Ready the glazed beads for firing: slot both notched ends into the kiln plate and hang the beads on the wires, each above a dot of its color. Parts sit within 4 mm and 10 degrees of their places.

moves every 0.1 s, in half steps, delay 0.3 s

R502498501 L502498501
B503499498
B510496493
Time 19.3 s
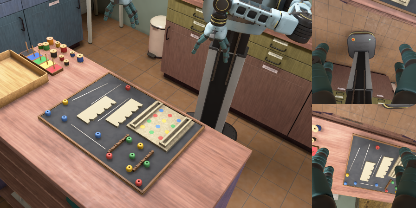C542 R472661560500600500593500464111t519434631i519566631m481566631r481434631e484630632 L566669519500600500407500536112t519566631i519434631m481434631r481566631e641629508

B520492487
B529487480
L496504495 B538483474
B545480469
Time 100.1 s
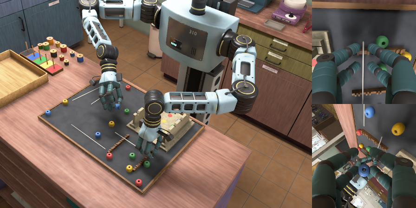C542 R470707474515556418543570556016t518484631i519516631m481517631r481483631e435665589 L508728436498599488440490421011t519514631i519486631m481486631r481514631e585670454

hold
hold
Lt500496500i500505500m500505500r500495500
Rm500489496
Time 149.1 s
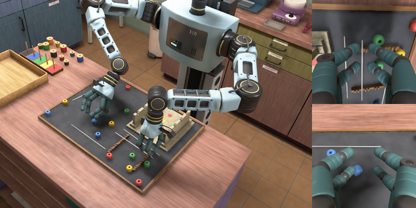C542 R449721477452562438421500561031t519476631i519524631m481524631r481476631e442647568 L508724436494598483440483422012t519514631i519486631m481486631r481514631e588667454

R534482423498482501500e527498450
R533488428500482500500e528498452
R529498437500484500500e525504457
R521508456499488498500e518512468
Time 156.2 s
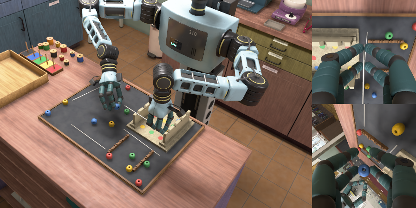C542 R470707474515556418543571556016t519484631i519516631m481517631r481483631e435663589 L516702443504600497439500421000t519508631i519492631m481492630r481507631e589659454

hold
R503494503
R508490506
R513482509502500501500
R517478509503502503500m500491497
R521478506
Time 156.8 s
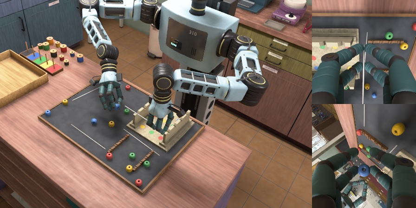C542 R471707474515556418543571556016t519484631i519516631m481517631r481483631e435663589 L516702443504600497439500421000t519508631i519492631m481492630r481507631e589659454

R523482501501502504500r500509497
R524490495
R524496489
R527498484
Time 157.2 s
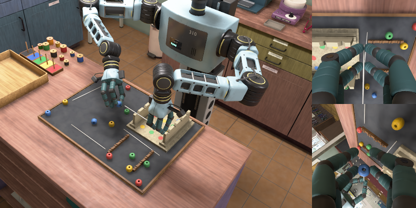C542 R473704475513557419543571557016t519484631i519516631m481517631r481483631e435662589 L516702443504600497439500421000t519508631i519492631m481492630r481507631e589659454

R529500479e506496463
R538500472 Le498494501
R546500466
R557500460 L502498501
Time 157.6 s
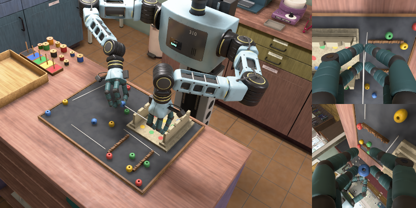C542 R477703473512558419542571557016t519484631i519516631m481517631r481483631e435662584 L516702443504600497439500421000t519508631i519492631m481492630r481507631e589659454

R562502457m500490497
R565502452
R565502452r500510496
R565500452
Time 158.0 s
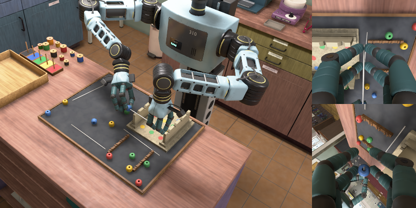C542 R485703467512558419542571557016t519484631i519516631m481517631r481483631e438662574 L516702443504600497439500421000t519508631i519492631m481492630r481507631e590658454

R564500454m500490496e535506429
R558500458r500510497e534502438
R550500464e532500447
R536500475
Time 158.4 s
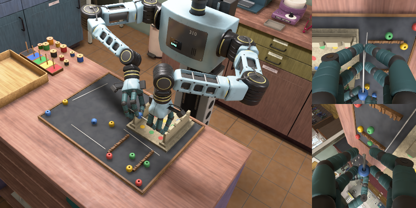C542 R494704459512558419542571557016t519484631i519516631m481517632r481483631e441664564 L516702443504600497439500421000t519508631i519492631m481492630r481507631e590658454

R523500485
hold
hold
R501498502
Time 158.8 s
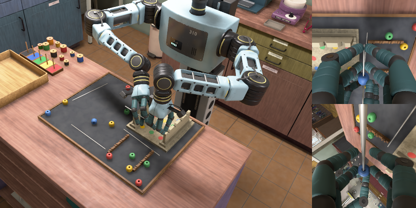C542 R503704452512558419542571557016t519484631i519516631m481517631r481483631e447664555 L516702443504600497439500421000t519508631i519492631m481492630r481507631e590658454

Rr500511496
hold
hold
Rt500492500i500508500m500499497r500502497
Rm500500497r500501497
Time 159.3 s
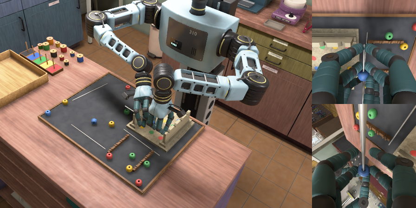C542 R504704451512557419542571557016t519484631i519516631m481517631r481483631e448664553 L516702443504600497439500421000t519508631i519492631m481492630r481507631e590658454

Rm500501498r500499498
Rm500502499r500498499
Rm500502500r500497500
Rm500503501r500496501
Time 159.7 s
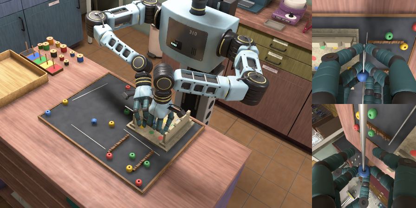C542 R504704451512557419542571557030t519477631i519523631m481519629r481482629e448664553 L516702443504600497439500421000t519508631i519492631m481492630r481507631e590658454

R501498504m500504502r500495502 Lm500504499
Rm500504502
R499494511
R497488518
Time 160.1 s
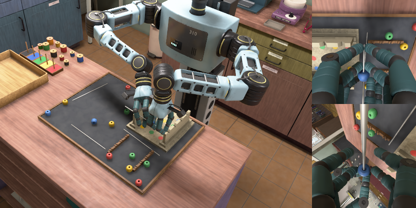C542 R504704451512557419542571557031t519476631i519524631m481521630r481478630e448664553 L516702443504600497439500421000t519508631i519492631m481492631r481507631e590658454

R490482530504500505500
R481478541509500510500
R466474554516500518500
R452472564525500528500e488438531 Lm500506498
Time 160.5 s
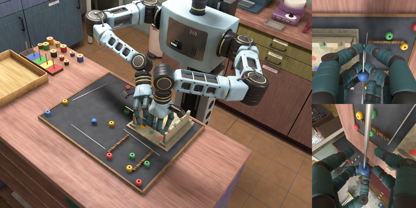C542 R504703453512558419542571557031t519476631i519524631m481524631r481476631e446663555 L516702443504600497439500421000t519508631i519492631m481491631r481507631e590658454

R438472572532502537500e491426534
R426474576541502546500
R424478581544504552500
R427484586547502553500
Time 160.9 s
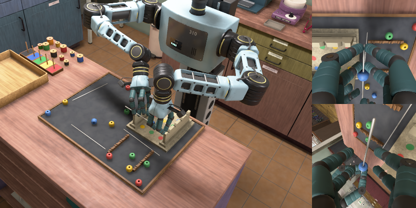C542 R498699462505566425534569563032t519476631i519524631m481524631r481476631e444658559 L516702443504600497439500421000t519508631i519492631m481492631r481507631e590658454

R441494590544504550500
R453504597543502548500
R470518603540504544500
R485528611538502543500
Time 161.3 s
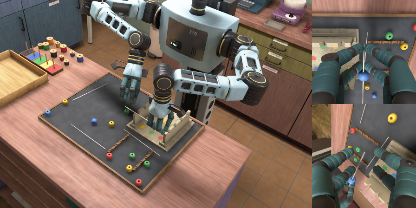C542 R485696475483580442517560578032t519476631i519524631m481524631r481476631e444646564 L516702443504600497439500421000t519508631i519492631m481492631r481507631e590658454

R496536616535502540500e516474491
R503540618534502538500e522478481
R508542619534504538500e523480472
R508544619534504538500
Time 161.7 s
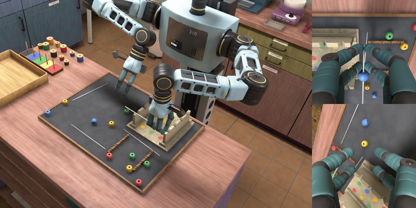C542 R479700495460583463503542591032t519476631i519524631m481524631r481476631e446639566 L516702443504600497439500421000t519508631i519492631m481492631r481507631e590658454

R509544616532502537500e539480455
R508546612532502537500e553472445
R507546602531502535500e571466435
R507548588529504533500e574482426
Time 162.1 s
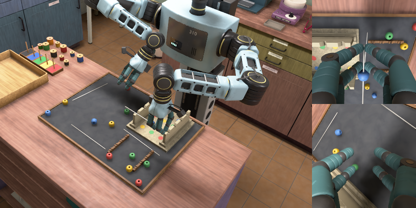C542 R480708515442578478497525597032t519476631i519524631m481524631r481476631e450636561 L516702443504600497439500421000t519508631i519492631m481492631r481507631e590658454

R507546567526504530500e572498427
R505544546521502523500e569504436
R504536528518502518500e558506450
R502528514512502511500e542508465
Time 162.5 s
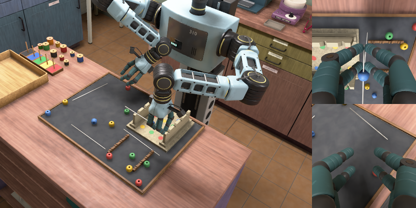C542 R481715530427568490495509599032t519476631i519524631m481524631r481476631e461632549 L517702443504600497439500421000t519508631i519492631m481492631r481507631e589658454

R502518506
R501508504503500503500
R501502502
R501500502
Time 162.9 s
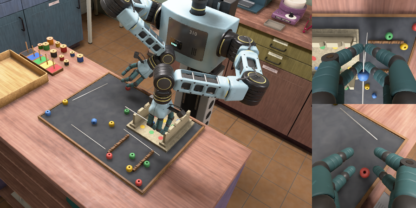C542 R481721533422562496496500600032t519476631i519524631m481524631r481476631e470634542 L517702443504600497439500421000t519508631i519492631m481492631r481507631e589658454

hold
hold
hold
hold
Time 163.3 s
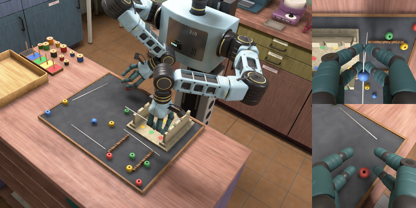C542 R481721533421561497496500600032t519476631i519524631m481524631r481476631e470634542 L516702443504600497439500421000t519508631i519492631m481492631r481507631e590658454

hold
hold
hold
hold
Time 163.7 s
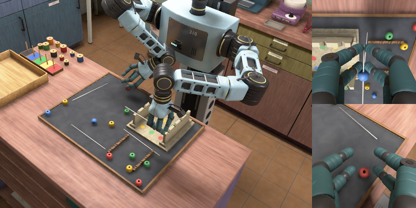C542 R481721533421561497495500600032t519476631i519524631m481524631r481476631e470634542 L516702443504600497439500421000t519508631i519492631m481492631r481507631e590658454

hold
Re490510501
Re470532503
Re452556506
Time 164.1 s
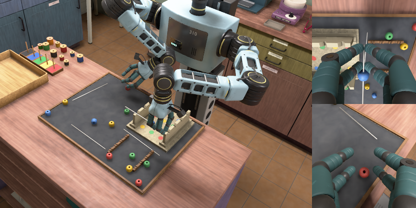C542 R481721533421561497495500600032t519476631i519524631m481524631r481476631e470634542 L516702443504600497439500421000t519508631i519492631m481492631r481507631e590658454

Re442572509
Re452566508
hold
Li500505498m500506497r500495498
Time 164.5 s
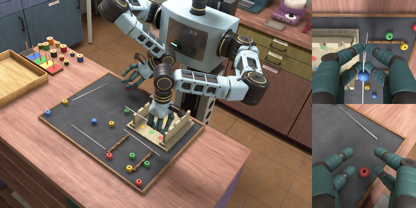C542 R481721533421562497496500600032t519476631i519524631m481524631r481476631e464641542 L517702443504600497439500421000t519508631i519492631m481492631r481507631e590659454

hold
hold
hold
hold
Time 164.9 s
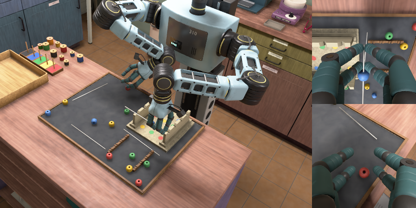C542 R481721533421562497496500600032t519476631i519524631m481524631r481476631e461647543 L516702443504600497439500421000t519508631i519492631m481492631r481507631e590658454

hold
hold
R501506502
R501516502e508496493
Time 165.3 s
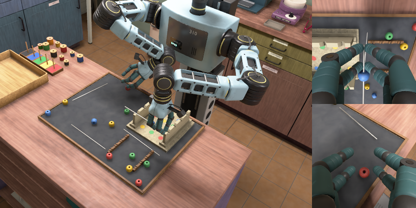C542 R481721533421561497495500600032t519476631i519524631m481524631r481476631e461647543 L516702443504600497439500421000t519508631i519492631m481492631r481508631e590658454

R501528502e521490486
R501532502e530486483
R501530502e528486483
R501522502e521488487
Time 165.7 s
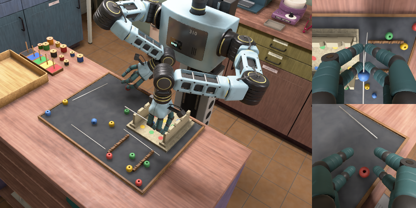C542 R481723533421561497495500600032t519476631i519524631m481524631r481476631e462646542 L516702443504600497439500421000t519508631i519492631m481492631r481508631e590658454

Re513490494
hold
hold
hold
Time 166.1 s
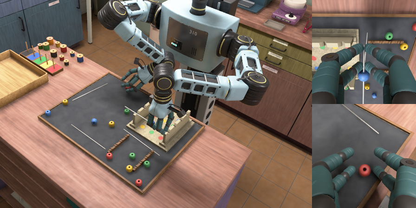C542 R481727533421561497495500600032t519476631i519524631m481524631r481476631e467644539 L516702443504600497439500421000t519508631i519492631m481492631r481508631e590658454

hold
hold
Rt500503500i500497500m500496500r500503500e504492499
R499500504t500505500i500496500m500495500r500505500
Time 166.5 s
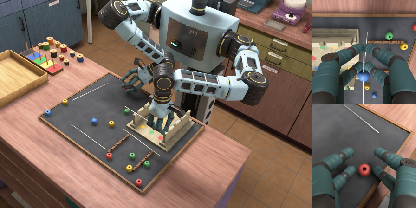C542 R481728533421561497495500600032t519476631i519524631m481524631r481476631e467644539 L516702443504600497439500421000t519508631i519492631m481492631r481508631e590658454

R499500504500498500500i500496500m500495500e508486500
Rt500505500i500496500m500495500r500505500
R501494502500500500500i500496500e507484502
R500488500499502498500t500502499i500497499m500496499r500504499e506478507
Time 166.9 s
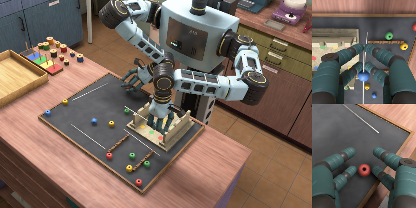C542 R481728533421561496495500600024t519480631i519521631m481520631r481480631e468643539 L516702443504600497439500421000t519508631i519492631m481492631r481508631e590658454

R498478492494502495500t500504498i500493498m500491497r500508497
R495472485490500488500i500493497m500490496r500509496
R489464470482500480500t500504499i500493498m500489497r500510497
R485462456475498472500m500490497
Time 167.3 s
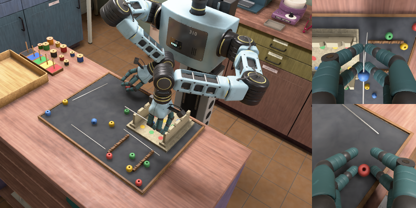C542 R481726533422562496495500600016t519484630i519517630m481518631r481482631e469640540 L516702443504600497439500421000t519508631i519492631m481492631r481508631e590658454

R478462440468498462500t500502500e418474597
R474462426462498455500e409488614
R471462417456498450500t500496502i500506503m500499500r500501500e409502625
R470464413451498448500e420514626
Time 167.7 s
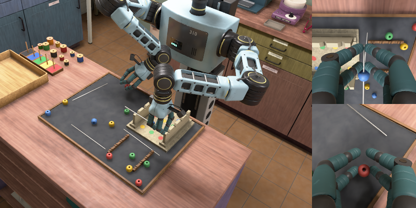C542 R479721526432572488496513599006t519488629i519510628m481517631r481483631e460633551 L517702443504600497439500421000t519508631i519492631m481492631r481508631e590658454

R472466410451498446500e431526618
R473468408451496446500r500502500e440538609
R473470408451496446500m500497499r500503500e451548596
R472472406451496446500
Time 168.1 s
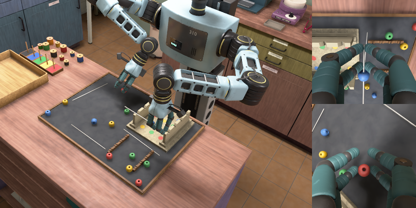C542 R475715511456583467503538592014t519484631i519515631m481518632r481482631e446634571 L516702443504600497439500421000t519508631i519492631m481492631r481508631e590658454

R474472405451498446500m500496499
R477474407451498446500r500504499
R483478413453498447500
R490482422457498452500m500496499
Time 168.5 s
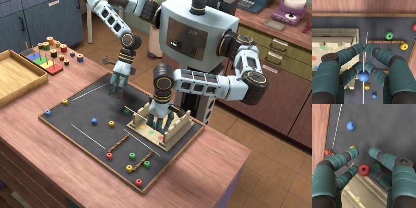C542 R471710494483581444517558579015t519484631i519516631m481518632r481482632e439642585 L516702443504600497439500421000t519508631i519492631m481492631r481508631e590658454

R500488435463498459500m500495499r500505499e491538505
R506492450470498467500
R511498467478498475500m500495498
R513500480485500484500m500494498
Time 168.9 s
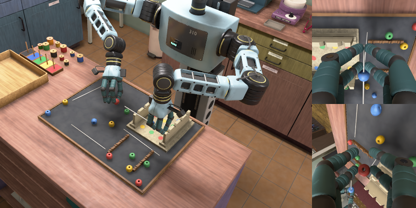C542 R469706480504567426535569564015t519484631i519516631m481518632r481482632e436651588 L516702443504600497439500421000t519508631i519492631m481492631r481508631e590658454

R510502491r500505498
R507500496496500495500
Rm500494498r500506498
hold
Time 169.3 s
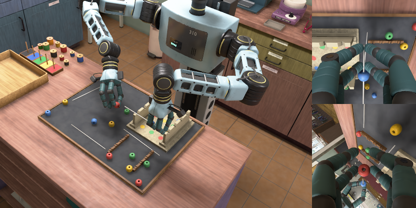C542 R471706475512558419543571557015t519484631i519516631m481518631r481482632e435655588 L516702443504600497439500421000t519508631i519492631m481492631r481508631e590658454

Rm500493498
Rr500506498
hold
Rm500493497
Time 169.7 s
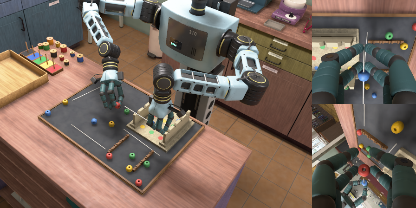C542 R471706474513557419543570556015t519484631i519516631m481518631r481483631e435655588 L516702443504600497439500421000t519508631i519492631m481492631r481508631e590658454

Rm500492497r500507498
hold
hold
R505496503
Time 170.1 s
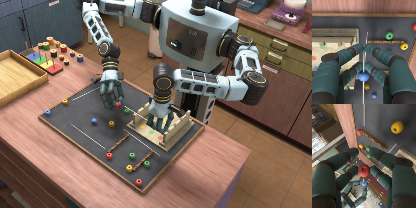C542 R471706474513557419543570556015t519484631i519516631m481517631r481483631e435655587 L516702443504600497439500421000t519508631i519492631m481492631r481508631e590658454

R509492504r500507497
R517488501498498501500m500492497
R521486500r500508497
R524488495m500491497
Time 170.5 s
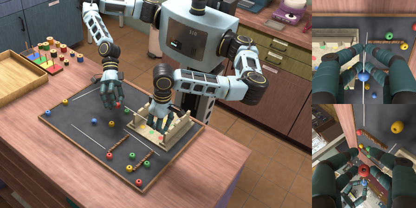C542 R472706475513557419543570557015t519484631i519516631m481517631r481483631e435655588 L516702443504600497439500421000t519508631i519492631m481492631r481508631e590658454

R524492491
R525496486
R527500484
R533500478
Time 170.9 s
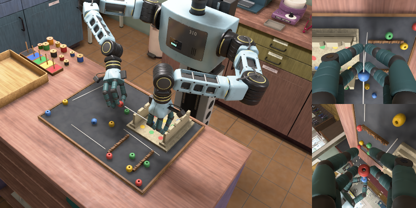C542 R475704474513557419543571556015t519484631i519516631m481517631r481483631e436655586 L516702443504600497439500421000t519508631i519492631m481492631r481508631e590658454

R541500469e509496452
R551500462r500509497e516500435
R560500455m500490497e519500430
R566500454
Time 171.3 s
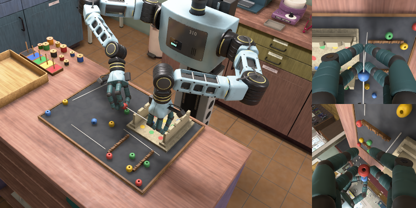C542 R479704471513557419543571556015t519484631i519516631m481517631r481483631e436655582 L516702443504600497439500421000t519508631i519492631m481492631r481508631e590658454

R568500453
R562500457
R553500461r500510498
R538498474
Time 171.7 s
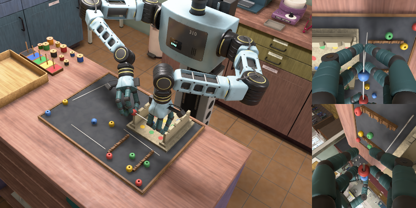C542 R490704462513557419543571557015t519484631i519516631m481517631r481483631e440656568 L516702443504600497439500421000t519508631i519492631m481492631r481508631e590658454

R525498484
R513498494m500489497r500510497
hold
hold
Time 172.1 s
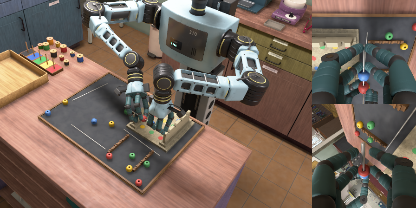C542 R497704456513557419543571557015t519484631i519516631m481517631r481483632e444657560 L516702443504600497439500421000t519508631i519492631m481492631r481508631e590658454

hold
Rr500510496
hold
Rr500511496
